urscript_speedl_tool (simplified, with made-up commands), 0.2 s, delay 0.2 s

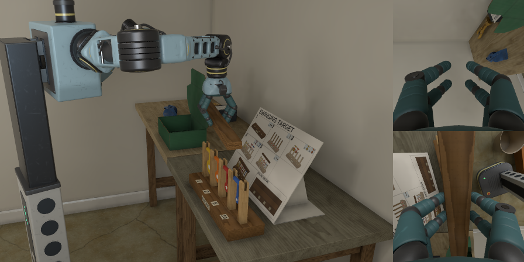R 62 336 1065, 2 100 4, -98 3 -18, 33, tips 19 -26 130, 19 24 131, -19 24 131, -19 -25 131. L -199 185 1828, 38 35 86, -12 94 -33, 23, tips 18 20 131, 19 -20 131, -19 -20 131, -19 20 131. Base. Camera 669, 0 33 94, 100 0 0

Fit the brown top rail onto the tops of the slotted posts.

right: speedl(in_tool([0.001, 0.001, -0.001, 0.00, 0.00, 0.00]), a=5)
right: rq_move(214)
right: set_thumb([0.000, 0.000, 0.000])
right: set_index([0.000, 0.000, 0.000])
right: set_middle([0.000, 0.000, 0.000])
right: set_ring([0.000, 0.000, 0.000])
left: speedl(in_tool([-0.001, 0.000, -0.002, 0.00, 0.00, 0.00]), a=5)
left: rq_move(201)
left: set_thumb([0.000, 0.000, 0.000])
left: set_index([0.000, 0.000, 0.000])
left: set_middle([0.000, 0.000, 0.000])
left: set_ring([0.000, 0.000, 0.000])
set_base([-0.024, 0.034, -0.03])
